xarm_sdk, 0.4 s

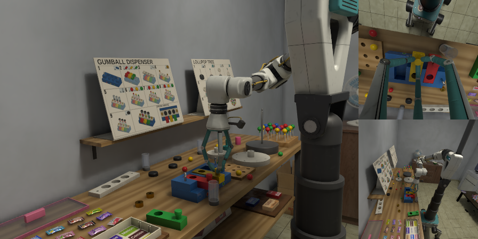R 346 16 886, 4 1 -100, 20 98 2, 17, tips 0 -16 199, 12 7 199, -13 6 199. Base. Camera -307 808 1235, 72 -68 -16, -69 -72 -4
arm.set_servo_cartesian([345.7, 16.4, 886.0, 179.1, 2.1, 168.7])
arm.set_gripper_position(80)
arm.move_thumb(0.0, -15.9, 199.0)
arm.move_index(12.0, 7.1, 198.8)
arm.move_middle(-12.6, 6.4, 198.9)
base.move(0.0, 0.0, 0.0)

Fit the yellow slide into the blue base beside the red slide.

arm.set_servo_cartesian([346.2, 16.7, 881.6, 178.4, 2.2, 168.6])
arm.set_gripper_position(6)
arm.move_thumb(0.0, -8.3, 196.8)
arm.move_index(0.8, 1.2, 194.7)
arm.move_middle(-0.5, -0.6, 194.0)
base.move(0.0, -0.1, 0.0)
